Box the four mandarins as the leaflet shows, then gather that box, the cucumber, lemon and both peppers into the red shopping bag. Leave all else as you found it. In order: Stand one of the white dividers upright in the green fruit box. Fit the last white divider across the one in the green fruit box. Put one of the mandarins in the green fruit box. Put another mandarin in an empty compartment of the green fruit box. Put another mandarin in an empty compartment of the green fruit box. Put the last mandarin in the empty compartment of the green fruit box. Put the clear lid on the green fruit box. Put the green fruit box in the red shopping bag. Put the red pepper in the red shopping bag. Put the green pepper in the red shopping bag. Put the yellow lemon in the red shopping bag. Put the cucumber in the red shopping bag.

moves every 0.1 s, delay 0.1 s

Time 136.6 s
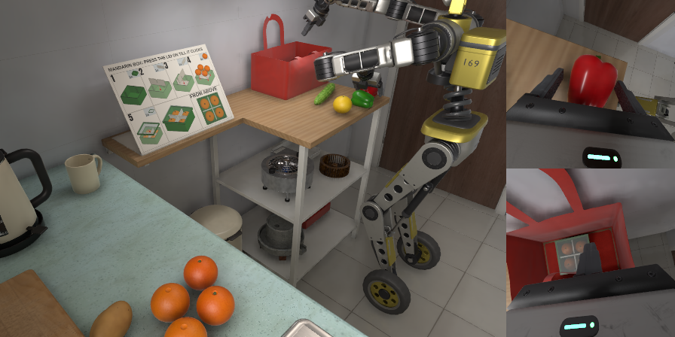C531 R559591709458582539568500573000e652558678 L630642654537578551581500441095e564591571

L500500500500500500461
hold
hold
hold
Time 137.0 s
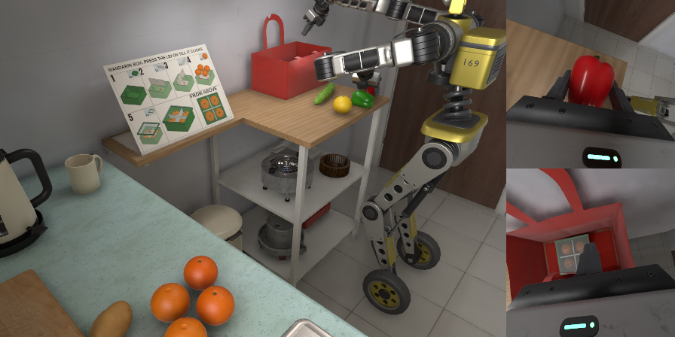C531 R559591709458582539568500573000e653558678 L630642654537578551581500441064e564591571

L500491500e498492502
L500482500e497487503
L500473500e497485503
L500470500e496484502
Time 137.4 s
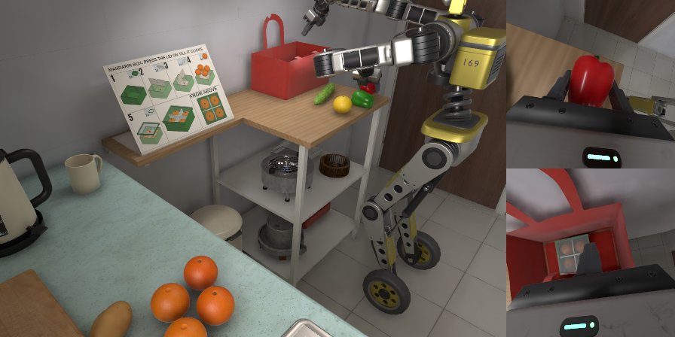C531 R559591709458582539568500573000e653558678 L630636654537578551581500441064e563587572

L500474501e497486502
L500483500e498490501
L500491500
hold
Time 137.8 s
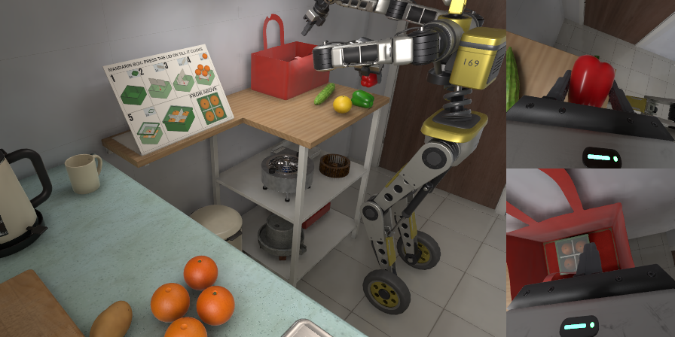C531 R559591709458582539568500573000e653558678 L630627654537578551581500441064e562582573

hold
hold
B500500496
B500500484
B500500467
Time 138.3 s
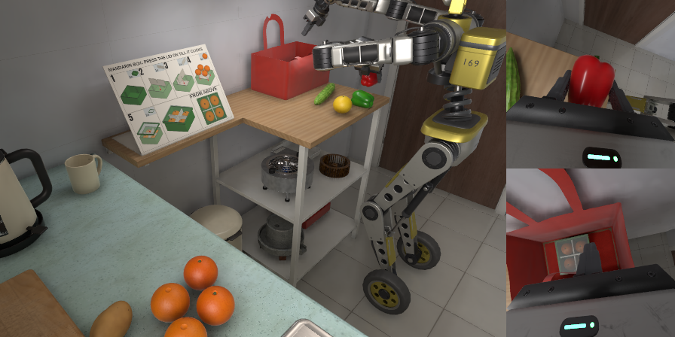C531 R560591710459582539569500573000e655558678 L631627655538578551580500440064e562582575

R502500502 L501499501 B500500452
B500500441
B500500435
L501500500 B500500435
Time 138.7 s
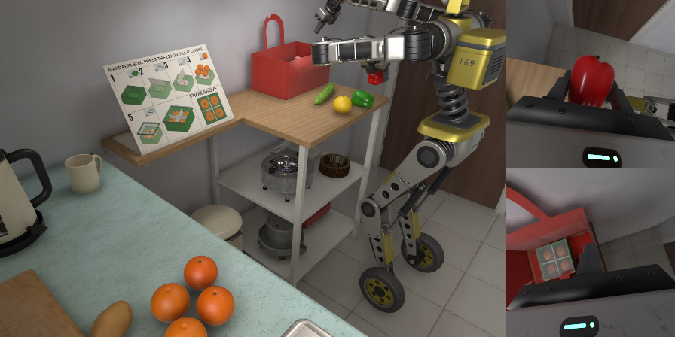C531 R583591727465582545579500561000e673558681 L644627661545578544570500428064e564582594

B500500440
B500500450
B500500464
B500500480
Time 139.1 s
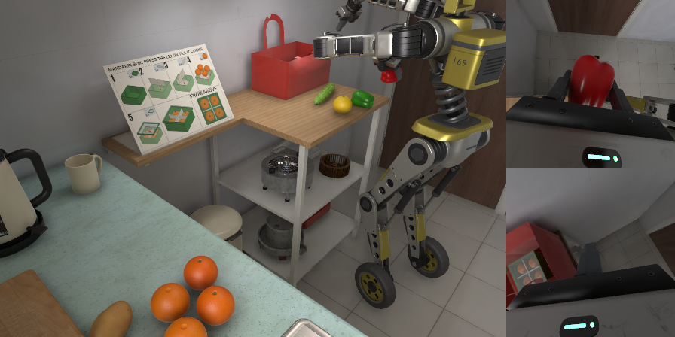C531 R611591740473582551588500547000e690558680 L660627665552578536557500418064e568582612

R499500499 L498499499
R498500499
hold
L500500500
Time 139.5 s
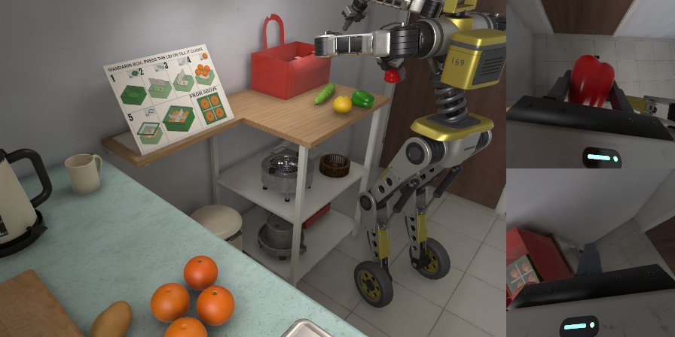C531 R613591741474582551589500545000e690558679 L661627665553578535555500416064e568582612

hold
hold
hold
L489494502500495500500
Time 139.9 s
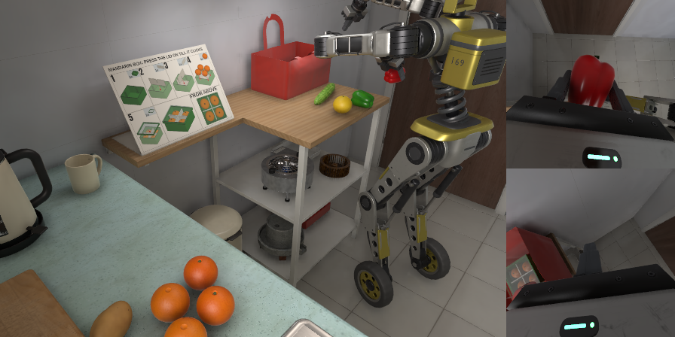C531 R614591741474582551589500545000e690558679 L661627665553578535555500416064e568582612

L477487504499489500500
L464480505499483500500
R500501498500500500540 L454475507499478500500
R500503489500499500540 L447473509499475500500
